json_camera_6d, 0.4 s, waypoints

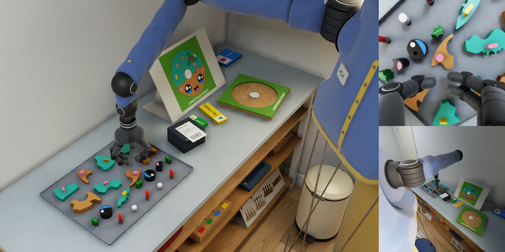R -225 137 1789, -1 78 62, -98 12 -16, 20, tips 0 -22 158, 15 20 160, -15 20 160. Camera 1276, 1 -78 -63
{"arm": {"position": [-0.225, 0.137, 1.789], "rotation": [0.203, 0.611, -0.765, -0.979, 0.121, -0.164], "gripper": 0.020, "thumb": [0.000, -0.022, 0.158], "index": [0.015, 0.020, 0.160], "middle": [-0.015, 0.020, 0.160]}}

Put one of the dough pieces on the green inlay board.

{"arm": {"position": [-0.211, 0.159, 1.759], "rotation": [0.443, 0.562, -0.699, -0.896, 0.274, -0.348], "gripper": 0.020, "thumb": [0.000, -0.022, 0.158], "index": [0.015, 0.020, 0.160], "middle": [-0.015, 0.020, 0.160]}}
